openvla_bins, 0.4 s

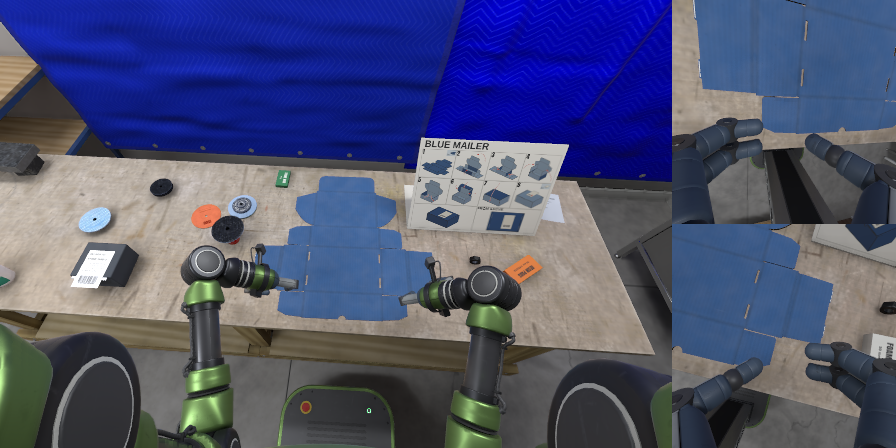R 222 172 803, -4 13 99, 96 -29 7, 40, tips 0 -29 130, 12 28 130, -12 28 131. L -152 171 823, 24 39 89, 97 -5 -24, 40, tips 0 29 130, 12 -28 131, -12 -28 131. Base. Head 3 57. Camera 1792, 0 -54 -84

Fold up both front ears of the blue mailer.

111 134 136 86 114 179 81 128 128 128 128 128 128 128 128 128 128 128 128 128 128 128 81 128 128 128 128 128 128 128 128 128 128 128 128 128 128
